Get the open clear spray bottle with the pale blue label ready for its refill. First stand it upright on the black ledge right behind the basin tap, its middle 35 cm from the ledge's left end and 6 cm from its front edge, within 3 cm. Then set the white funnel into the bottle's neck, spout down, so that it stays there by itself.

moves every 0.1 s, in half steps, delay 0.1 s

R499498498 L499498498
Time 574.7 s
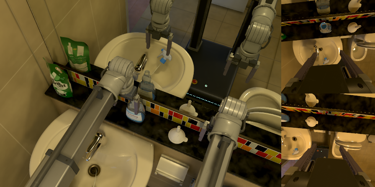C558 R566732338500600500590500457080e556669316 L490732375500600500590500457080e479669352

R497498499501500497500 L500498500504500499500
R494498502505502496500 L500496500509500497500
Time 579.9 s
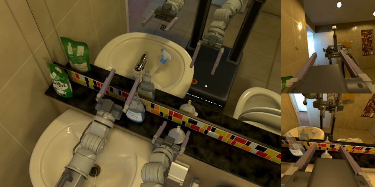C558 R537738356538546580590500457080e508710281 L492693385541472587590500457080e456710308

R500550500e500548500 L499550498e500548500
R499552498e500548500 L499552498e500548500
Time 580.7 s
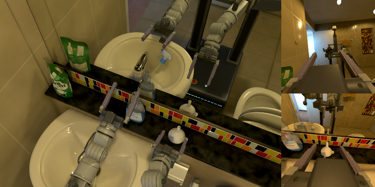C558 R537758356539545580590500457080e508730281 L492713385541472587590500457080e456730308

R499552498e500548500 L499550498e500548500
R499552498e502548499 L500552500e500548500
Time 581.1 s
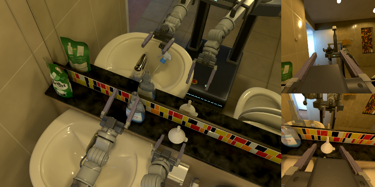C558 R537768356538545580590500457080e508740281 L492723385541472587590500457080e456740308

R500554500e501548502 L501552497e499548498
R499552498e500548500 L499550498e500548500
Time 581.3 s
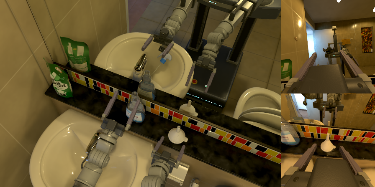C558 R537773356538545580590500457080e508745281 L492728385541472587590500457080e456745308

R499550498e500548500 L499550498e500548500
R499550498e500548500 L499550498e500548500
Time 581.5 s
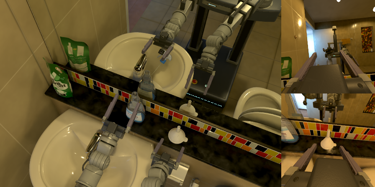C558 R537777356539545580590500457080e508747281 L492731385541472587590500457080e456747308

R500546500e499548498 L500546500e500548500
R500538500e499548496 L500538500e501548502
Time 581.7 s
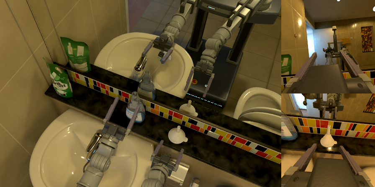C558 R537783356539545581590500457080e508755281 L492737385541472587590500457080e456755308

R499530498e499536498 L500530500e501536502
R499520498e499524498 L499520498e500524500
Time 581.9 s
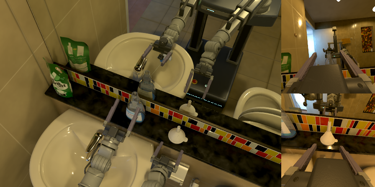C558 R537786356539544581590500457080e508759281 L492741385541471586590500457080e456759308

R499512498e500514500 L499510498e500514500
L499504498
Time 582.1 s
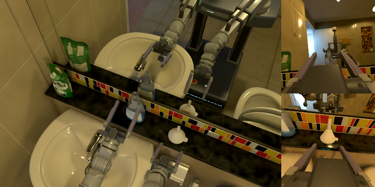C558 R537788356539544581590500457080e508760281 L492742385541471586590500457080e456760308

hold
hold
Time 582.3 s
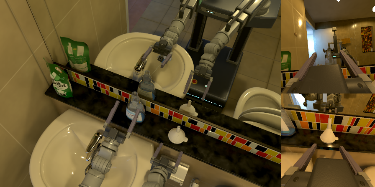C558 R537788356539544581590500457080e508761281 L492743385541471586590500457080e456761308

R507500514 L507498512
R514502531498500501500 L514498527500500500496
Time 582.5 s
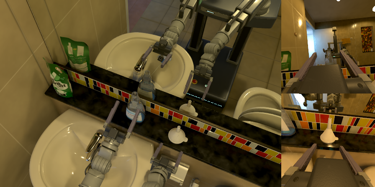C558 R537788357539544581590500457080e508761282 L492742385541471586590500457080e456761309

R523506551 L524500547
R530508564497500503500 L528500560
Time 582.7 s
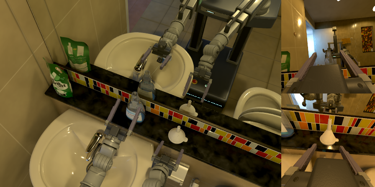C558 R539789362539545581590500457080e510761287 L494743389541471586590500457080e458761313

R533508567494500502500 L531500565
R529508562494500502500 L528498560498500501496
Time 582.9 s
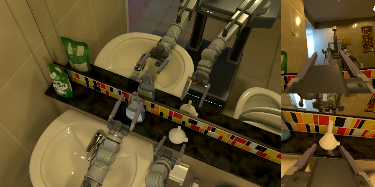C558 R542790368538546580590500457080e513761294 L497743396541471586590500457076e461761319

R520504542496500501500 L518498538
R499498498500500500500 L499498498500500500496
